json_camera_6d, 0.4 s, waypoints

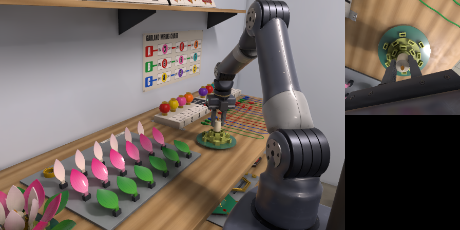R 188 34 1202, -6 89 44, 98 -2 18, 29. Base. Camera 525, 4 -94 -34
{"arm": {"position": [0.188, 0.034, 1.202], "rotation": [-0.172, -0.446, 0.878, 0.983, -0.022, 0.181], "gripper": 0.029}, "base": [0.000, 0.000, 0.000]}

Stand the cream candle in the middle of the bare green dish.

{"arm": {"position": [0.188, 0.037, 1.203], "rotation": [-0.172, -0.447, 0.878, 0.983, -0.022, 0.181], "gripper": 0.025}, "base": [0.000, 0.000, 0.001]}
